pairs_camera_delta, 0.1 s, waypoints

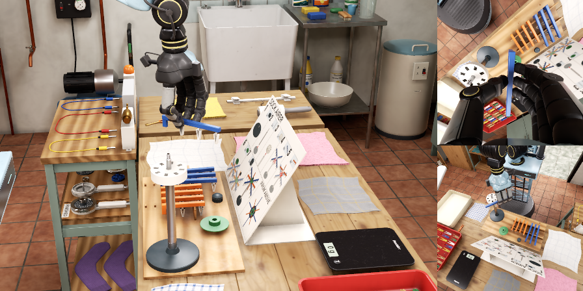R -90 -70 1487, 7 88 47, 54 -43 73, 6, tips 0 -15 175, 30 14 178, 0 14 178, -30 14 178. Camera 1714, 0 -91 -42

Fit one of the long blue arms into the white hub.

position x=+7 y=+1 z=-63 rotation rx=+0.3 ry=+6.1 rz=+2.4 grip=-6 thumb thumb_x=+0 thumb_y=+22 thumb_z=-11 index index_x=+0 index_y=-13 index_z=-5 middle middle_x=+0 middle_y=-13 middle_z=-5 ring ring_x=+0 ring_y=-13 ring_z=-5
